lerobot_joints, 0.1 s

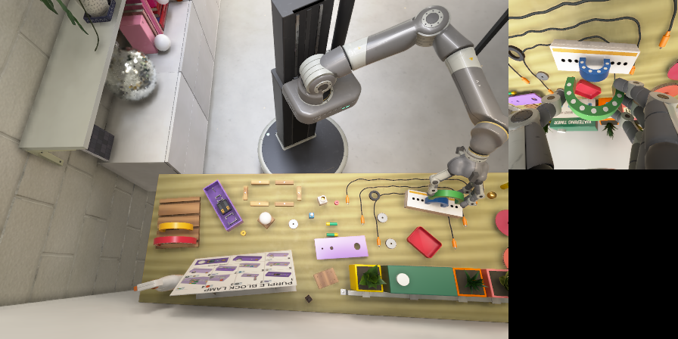R joints -82 68 -80 94 -111 -62 142, 653 252 151, 41 -29 -86, 59 81 0, 98, tips 0 -60 176, 30 44 178, 0 61 178, -30 43 178. Torso joints 681. Base. Camera 669 -402 1230, -36 3 -93, 38 92 -12
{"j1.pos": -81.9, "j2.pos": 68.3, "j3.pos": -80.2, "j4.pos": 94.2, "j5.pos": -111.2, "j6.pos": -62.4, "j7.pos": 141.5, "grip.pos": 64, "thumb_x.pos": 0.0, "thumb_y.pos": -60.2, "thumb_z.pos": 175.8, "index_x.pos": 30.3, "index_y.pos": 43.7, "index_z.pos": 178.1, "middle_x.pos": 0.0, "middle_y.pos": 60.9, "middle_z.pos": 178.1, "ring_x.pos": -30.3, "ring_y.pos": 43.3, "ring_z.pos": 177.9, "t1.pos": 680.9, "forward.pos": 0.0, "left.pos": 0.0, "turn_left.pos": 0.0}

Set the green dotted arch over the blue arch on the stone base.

{"j1.pos": -81.9, "j2.pos": 69.9, "j3.pos": -79.5, "j4.pos": 94.4, "j5.pos": -111.0, "j6.pos": -61.4, "j7.pos": 141.9, "grip.pos": 54, "thumb_x.pos": 0.0, "thumb_y.pos": -42.2, "thumb_z.pos": 174.8, "index_x.pos": 30.3, "index_y.pos": 38.7, "index_z.pos": 177.1, "middle_x.pos": 0.0, "middle_y.pos": 38.9, "middle_z.pos": 177.1, "ring_x.pos": -30.3, "ring_y.pos": 39.3, "ring_z.pos": 176.9, "t1.pos": 680.8, "forward.pos": 0.0, "left.pos": 0.0, "turn_left.pos": 0.0}
